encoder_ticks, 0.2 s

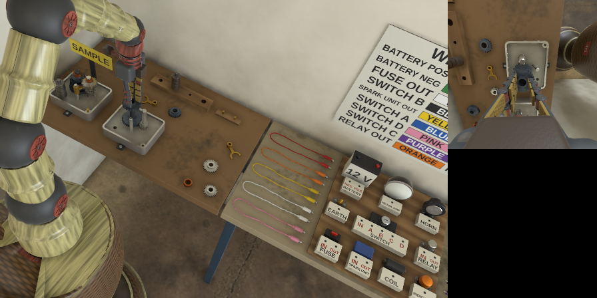R joints -12 1 33 102 0 45 97, 503 105 147, 0 0 -100, -99 -10 0, 25. Torso joints 172. Base. Camera -192 -467 1169, 56 18 -81, 50 -85 16
1906,2056,2419,3207,2046,2559,3146,25,172,0,0,2048

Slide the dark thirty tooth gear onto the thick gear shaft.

1907,2061,2426,3209,2047,2545,3146,0,172,0,0,2048
